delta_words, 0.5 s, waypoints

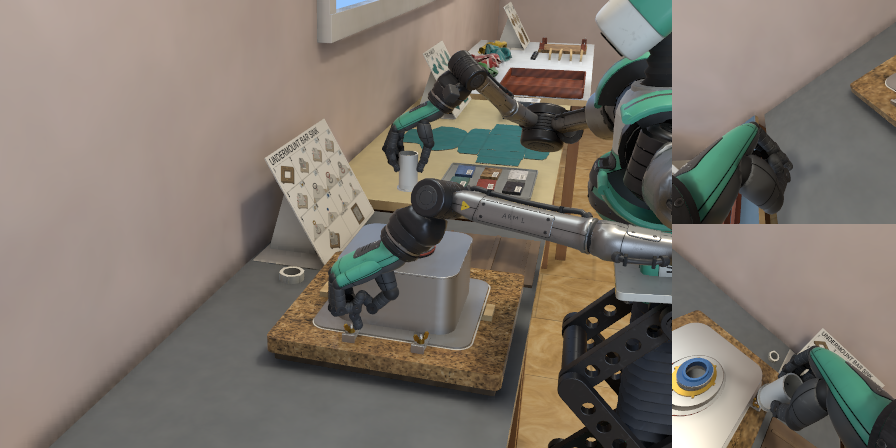R 149 446 1501, 0 100 0, -97 0 24, 30, tips 15 25 124, 21 70 125, 3 71 125, -12 65 122, -28 67 109. L 31 509 949, -1 100 0, 98 1 -21, 0, tips 22 -44 81, 17 -48 125, 6 -43 75, -10 -40 66, -22 -38 60. Base. Camera 1513, 0 36 93, 100 0 0

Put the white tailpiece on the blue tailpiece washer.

R left 8 up 26 near 101 ccw 5 close 15t503531489i500480494m501489496r500500500l500500500 L right 0 tipaway 0t500500500i500500500m500500500r500500500l499500501 B500500500
